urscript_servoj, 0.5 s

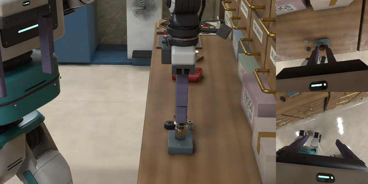R joints -15 137 46 121 -40 84 -126, 309 -208 1063, 0 0 -100, 0 -100 0, 128. L joints 111 2 -111 58 119 -85 76, 548 16 943, 0 0 -100, 44 -90 0, 29. Torso joints 288. Camera 923 -834 1400, -45 80 -40, 87 49 -1
servoj([-0.2541, 2.3832, 0.8105, 2.1145, -0.6995, 1.4698, -2.1970]) # right
rq_move(0) # right
servoj([1.9372, 0.0405, -1.9401, 1.0063, 2.0686, -1.4890, 1.3264]) # left
rq_move(198) # left
set_torso([0.288])

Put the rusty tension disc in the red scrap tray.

servoj([1.9473, 0.0385, -1.9306, 0.9952, 2.0723, -1.5074, 1.3216]) # left
rq_move(255) # left
